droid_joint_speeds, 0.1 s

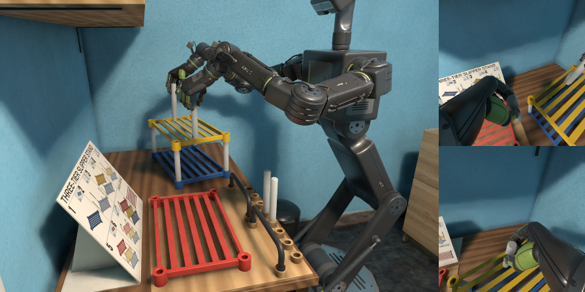R joints 62 47 -33 94 47 -83 72, 620 -300 370, 30 43 -85, 81 -58 -1, 15, tips 15 29 125, 21 59 125, 3 59 126, -12 53 122, -28 54 110. L joints 81 24 -61 90 62 -73 67, 581 -5 373, -4 -48 -88, -100 5 1, 15, tips 15 -29 124, 21 -59 126, 4 -59 126, -13 -53 122, -28 -55 109. Torso joints 461. Base. Camera 739 1049 591, -22 -92 -34, -97 24 -2

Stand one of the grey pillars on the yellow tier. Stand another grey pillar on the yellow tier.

[0.22, -0.10, -0.04, -0.70, -0.36, 0.07, -0.01, 1.00, 0.000, 0.000, 0.000, 0.007, -0.009, 0.000, 0.000, 0.000, 0.000, 0.000, 0.000, 0.000, 0.000, 0.000, 0.000, 0.20, -0.74, -0.12, -0.98, -0.13, 0.12, -0.26, 1.00, 0.000, 0.000, 0.000, 0.000, 0.000, 0.000, 0.000, 0.000, 0.000, 0.000, 0.000, 0.000, 0.000, 0.000, 0.000, 0.000, 0.000, 0.000, 0.00]
